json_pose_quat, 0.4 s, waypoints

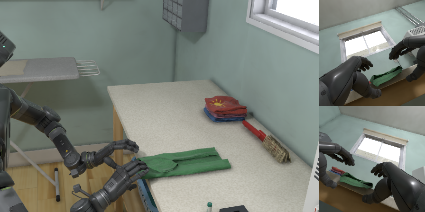R 503 -47 875, 86 43 -28, 31 0 95, 74, tips 15 2 125, 21 91 125, 4 91 125, -13 92 122, -28 93 108. L 503 55 875, 86 -42 -28, -31 0 -95, 75, tips 15 -2 124, 21 -91 125, 4 -91 125, -13 -92 121, -27 -90 109. Base. Camera 240 -1147 1638, 27 88 -40, 96 -28 3
{"right": {"position": [0.503, -0.047, 0.875], "rotation": [0.280, 0.466, 0.650, 0.530], "gripper": 0.074, "thumb": [0.015, 0.002, 0.125], "index": [0.021, 0.091, 0.125], "middle": [0.004, 0.091, 0.125], "ring": [-0.013, 0.092, 0.122], "little": [-0.028, 0.093, 0.108]}, "left": {"position": [0.503, 0.055, 0.875], "rotation": [0.284, -0.471, 0.648, -0.527], "gripper": 0.075, "thumb": [0.015, -0.002, 0.124], "index": [0.021, -0.091, 0.125], "middle": [0.004, -0.091, 0.125], "ring": [-0.013, -0.092, 0.121], "little": [-0.027, -0.090, 0.109]}, "base": [0.000, 0.000, 0.000]}

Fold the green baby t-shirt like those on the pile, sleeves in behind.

{"right": {"position": [0.542, -0.047, 0.873], "rotation": [0.280, 0.466, 0.651, 0.530], "middle": [0.004, 0.092, 0.125]}, "left": {"position": [0.541, 0.055, 0.872], "rotation": [0.283, -0.472, 0.648, -0.527], "index": [0.021, -0.092, 0.125], "little": [-0.028, -0.094, 0.107]}}
